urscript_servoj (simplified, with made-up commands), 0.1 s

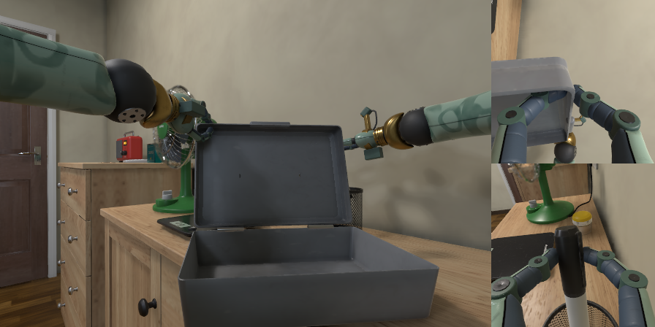R joints 75 94 -69 61 166 -33 17, 439 -598 985, 98 0 -18, -1 -100 -6, 12, tips 0 -14 96, 0 9 97. L joints 101 -12 -90 62 30 -10 -115, 490 -304 1018, 43 -90 -8, 7 -5 100, 0, tips 0 1 95, 0 -9 96. Torso joints 254. Head -40 0. Camera 108 -61 955, 76 -64 -1, -64 -76 0
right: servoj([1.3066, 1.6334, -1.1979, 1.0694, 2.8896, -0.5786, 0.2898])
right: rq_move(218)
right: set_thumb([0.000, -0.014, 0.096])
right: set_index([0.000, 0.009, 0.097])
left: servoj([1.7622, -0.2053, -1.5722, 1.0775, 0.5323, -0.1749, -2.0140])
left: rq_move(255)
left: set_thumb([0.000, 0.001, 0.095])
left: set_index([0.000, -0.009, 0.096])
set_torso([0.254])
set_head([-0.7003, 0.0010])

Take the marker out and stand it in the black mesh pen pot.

right: servoj([1.7242, 1.6381, -1.6155, 1.0803, 2.8967, -0.5724, 0.2578])
right: rq_move(255)
right: set_thumb([0.000, 0.001, 0.090])
right: set_index([0.000, -0.011, 0.085])
left: servoj([1.7614, -0.2056, -1.5697, 1.0767, 0.5299, -0.1748, -2.0147])
left: set_thumb([0.000, -0.007, 0.090])
left: set_index([0.000, 0.012, 0.084])
